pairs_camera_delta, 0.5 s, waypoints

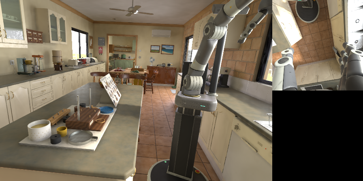R 553 -217 647, -5 97 24, 92 14 -35, 152, tips 0 -92 176, 30 90 178, 0 90 178, -30 90 178. Base. Camera 1426, 5 -97 -24

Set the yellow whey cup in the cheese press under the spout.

position x=+0 y=+0 z=+0 rotation rx=+0.0 ry=+0.0 rz=-0.1 index index_x=+0 index_y=+0 index_z=+0 middle middle_x=+0 middle_y=+0 middle_z=+0 ring ring_x=+0 ring_y=+0 ring_z=+0 | base forward=+87 left=-13 turn_left=-17.4
